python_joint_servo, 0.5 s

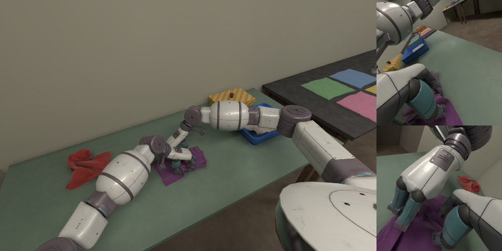R joints 118 38 -86 86 106 -59 -39, 819 -59 20, 0 -1 -100, 17 98 -1, 39, tips 22 28 152, 30 86 154, 6 90 154. L joints 118 33 -87 94 109 -61 -45, 722 -36 21, 0 0 -100, 17 99 0, 34, tips 22 -32 153, 29 -85 154, 6 -88 154. Torso joints 280. Base. Camera 242 221 773, 64 -41 -65, -57 -82 -5
right.servo_j([2.064, 0.661, -1.495, 1.494, 1.844, -1.024, -0.679])
right.gripper.move(0.039)
right.move_thumb(0.022, 0.028, 0.152)
right.move_index(0.030, 0.086, 0.154)
right.move_middle(0.006, 0.090, 0.154)
left.servo_j([2.066, 0.576, -1.517, 1.639, 1.902, -1.071, -0.794])
left.gripper.move(0.034)
left.move_thumb(0.022, -0.032, 0.153)
left.move_index(0.029, -0.085, 0.154)
left.move_middle(0.006, -0.088, 0.154)
torso.move(0.280)
base.move(0.000, 0.000, 0.000)

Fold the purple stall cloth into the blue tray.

right.servo_j([2.062, 0.660, -1.497, 1.491, 1.843, -1.025, -0.682])
right.gripper.move(0.000)
right.move_thumb(0.024, 0.059, 0.145)
right.move_index(0.030, 0.063, 0.149)
right.move_middle(0.006, 0.075, 0.152)
left.servo_j([2.065, 0.574, -1.520, 1.637, 1.898, -1.072, -0.793])
left.gripper.move(0.000)
left.move_thumb(0.024, -0.061, 0.145)
left.move_index(0.030, -0.064, 0.149)
left.move_middle(0.006, -0.073, 0.152)
